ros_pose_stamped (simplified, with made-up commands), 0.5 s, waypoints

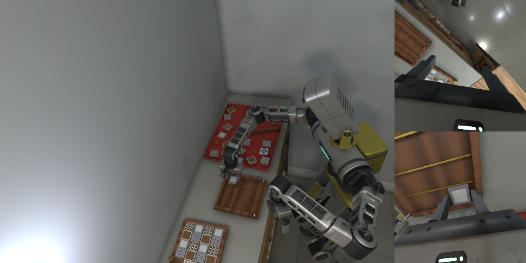R 495 -193 38, 0 -1 -100, 85 -52 1, 49. L 401 221 298, 0 0 -100, 0 100 0, 110. Base. Camera 649 830 1466, -2 -71 -71, -97 19 -16
right_pose: {position: {x: 0.4946, y: -0.1932, z: 0.0381}, orientation: {x: 0.871, y: 0.491, z: -0.002, w: 0.004}}
right_gripper: {position: 0.0490}
left_pose: {position: {x: 0.4015, y: 0.2213, z: 0.2978}, orientation: {x: 0.000, y: -1.000, z: 0.000, w: 0.000}}
left_gripper: {position: 0.1100}
base: {forward: 0.0000, left: 0.0000, turn_left: 0.000}

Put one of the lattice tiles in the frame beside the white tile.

right_pose: {position: {x: 0.4557, y: -0.2586, z: 0.0764}, orientation: {x: 0.864, y: 0.504, z: -0.002, w: 0.003}}
right_gripper: {position: 0.0520}
left_pose: {position: {x: 0.4012, y: 0.2214, z: 0.2979}, orientation: {x: 0.000, y: -1.000, z: 0.000, w: 0.000}}
base: {forward: -0.0003, left: 0.0000, turn_left: 0.000}
